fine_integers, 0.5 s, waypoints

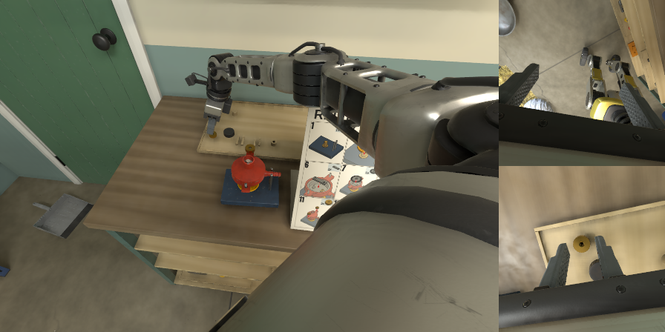R 608 -324 855, 19 18 -97, 68 -73 0, 36. L 293 278 1247, 0 0 -100, 0 -100 0, 110. Base. Head -41 51. Camera 98 -50 1342, 48 -41 -77, -65 -76 0
60815,-32449,85488,-28061,-11109,-3716,3615,29251,27798,124721,-31413,-1,-6,11000,0,0,0,-7075,8864

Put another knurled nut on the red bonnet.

60778,-32211,84073,-27924,-11433,-3715,4215,29239,27797,124720,-31415,-1,-3,11000,1,0,-2,-7070,8863
